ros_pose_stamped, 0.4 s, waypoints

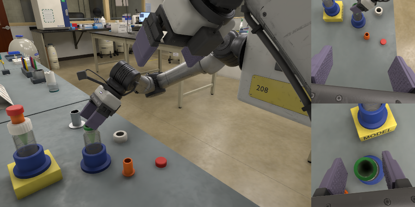R 534 -333 172, 73 -3 -68, -4 -100 1, 60. L 455 -46 404, 11 -70 -70, -99 0 -15, 94. Base. Camera 660 234 467, -50 -77 -41, -84 55 -1
right_pose: {position: {x: 0.5341, y: -0.3333, z: 0.1718}, orientation: {x: 0.917, y: -0.016, z: 0.399, w: 0.010}}
right_gripper: {position: 0.0598}
left_pose: {position: {x: 0.4546, y: -0.0463, z: 0.4039}, orientation: {x: 0.633, y: -0.672, z: 0.317, w: 0.217}}
left_gripper: {position: 0.0940}
base: {forward: 0.0000, left: 0.0000, turn_left: 0.000}

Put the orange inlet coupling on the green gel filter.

right_pose: {position: {x: 0.4913, y: -0.2875, z: 0.1714}, orientation: {x: 0.920, y: 0.052, z: 0.387, w: -0.020}}
left_pose: {position: {x: 0.4542, y: -0.0465, z: 0.4038}, orientation: {x: 0.633, y: -0.672, z: 0.317, w: 0.218}}
base: {forward: -0.0001, left: 0.0000, turn_left: 0.000}
